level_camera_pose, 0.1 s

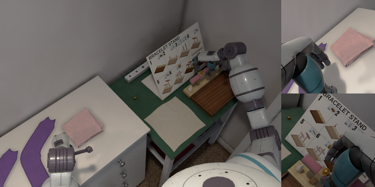R 346 1188 942, -2 100 2, -83 -3 56, 42, tips 22 27 153, 30 89 154, 6 89 154. L -308 1099 419, 0 100 0, 52 0 -86, 60, tips 21 -18 153, 30 -98 154, 6 -98 154. Base. Camera 1364, 0 83 55, 100 0 0
R586797486498600502417497556042t500500500i500500500m500500500 L423775355500600500552500414060t500500500i500500500m500500500 B500500500

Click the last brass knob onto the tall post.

R581789481498600502417498556042 L423775355500600500552499414060
